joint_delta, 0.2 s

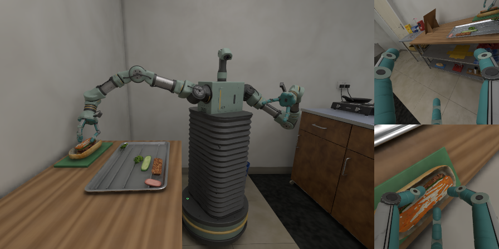R joints 30 117 -122 57 -121 -66 -24, 16 -855 90, 51 -25 -82, -1 -96 29, 48, tips 0 -33 147, 27 16 146, -28 17 146. L joints 43 38 -14 131 -109 82 -114, 420 71 255, 24 -93 -27, -95 -28 12, 142, tips 0 82 147, 71 -41 147, -71 -41 147. Torso joints 273. Base. Camera 1025 -805 389, -85 46 -24, 47 88 1

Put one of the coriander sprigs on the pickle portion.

R456544539545493497505495t500504499i498498501m503497499 L499500501500501500499500 B500500500
